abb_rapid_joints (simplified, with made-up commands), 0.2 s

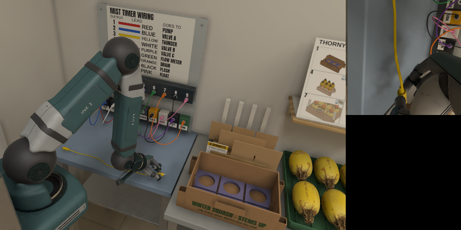R joints 16 45 142 -60 -68, 468 -141 32, 33 -67 -66, 84 53 -12, 2, tips 18 34 107, 19 58 108, 6 44 63. Torso joints 705. Camera -190 -500 779, 76 39 -52, 50 -86 9
MoveAbsJ [15.7,45.0,141.9,-59.9,-67.7], v10, fine, tool0;
g_MoveTo 1.8;
Set_thumb [18.2,34.3,106.5];
Set_index [18.9,58.3,107.6];
Set_middle [6.2,43.9,63.3];
Set_torso [704.9];

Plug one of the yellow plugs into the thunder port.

MoveAbsJ [13.1,39.2,143.6,-53.5,-74.0], v150, fine, tool0;
g_MoveTo 0.0;
Set_thumb [19.2,42.4,102.0];
Set_index [20.2,50.9,103.8];
Set_middle [6.2,44.8,62.3];
